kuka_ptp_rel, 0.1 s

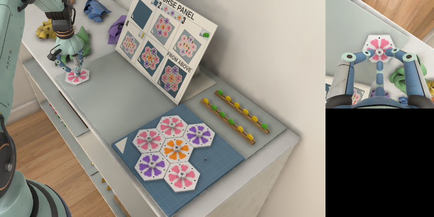R joints -52 51 79 -7 45 -31, 348 481 52, 0 1 -100, 3 100 1, 30, tips 0 -22 146, 20 12 146, -20 12 147. Torso joints 291. Base. Camera 74 -425 776, 41 54 -73, 79 -61 -1

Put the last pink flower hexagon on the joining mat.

PTP_REL {A1 0.08, A2 0.81, A3 -0.27, A4 -0.06, A5 -0.54, A6 0.01}
